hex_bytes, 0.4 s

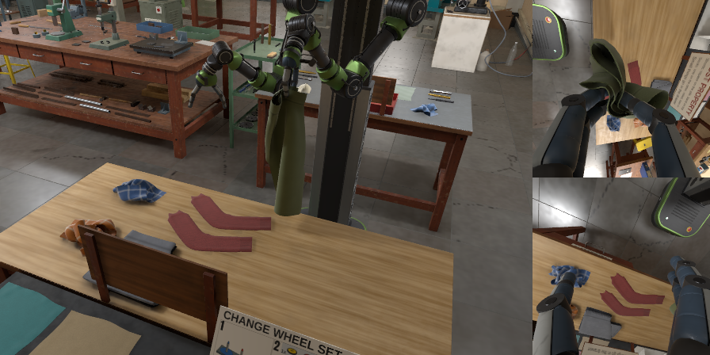R -235 689 1694, 0 100 0, 99 0 11, 126, tips 0 -75 146, 12 74 146, -12 74 147. L 88 505 1363, -9 97 -22, -35 -24 -90, 0, tips 0 3 144, 12 -12 147, -12 -10 148. Base. Camera 1832, 2 53 85, 100 -3 0

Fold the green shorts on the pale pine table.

8117F48058008008000008008008008008008008008008007F07FA7FB800800800FFF800800800800800800800800800800800800
